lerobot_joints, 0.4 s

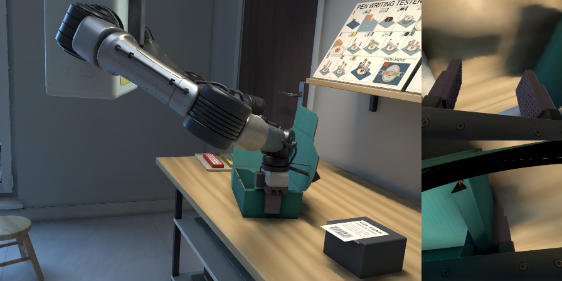R joints 65 33 -94 95 67 -75 60, 493 -143 30, 0 0 -100, 10 -100 0, 9. L joints 44 51 -63 108 72 -71 54, 459 217 74, 3 -34 -94, 9 -94 34, 70. Torso joints 361. Base. Camera 336 -1218 422, -1 98 -21, 100 2 6
{"right_j1.pos": 65.1, "right_j2.pos": 33.3, "right_j3.pos": -93.6, "right_j4.pos": 95.0, "right_j5.pos": 67.1, "right_j6.pos": -75.2, "right_j7.pos": 60.0, "right_grip.pos": 9, "left_j1.pos": 43.9, "left_j2.pos": 51.5, "left_j3.pos": -63.2, "left_j4.pos": 108.2, "left_j5.pos": 72.4, "left_j6.pos": -71.3, "left_j7.pos": 54.0, "left_grip.pos": 75, "t1.pos": 361.5, "forward.pos": 0.0, "left.pos": 0.0, "turn_left.pos": 0.0}

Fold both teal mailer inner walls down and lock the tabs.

{"right_j1.pos": 65.1, "right_j2.pos": 33.4, "right_j3.pos": -93.5, "right_j4.pos": 95.2, "right_j5.pos": 67.2, "right_j6.pos": -75.2, "right_j7.pos": 60.0, "right_grip.pos": 0, "left_j1.pos": 48.4, "left_j2.pos": 43.5, "left_j3.pos": -64.5, "left_j4.pos": 109.9, "left_j5.pos": 69.8, "left_j6.pos": -76.6, "left_j7.pos": 63.2, "left_grip.pos": 75, "t1.pos": 360.8, "forward.pos": -0.2, "left.pos": 0.1, "turn_left.pos": 0.0}
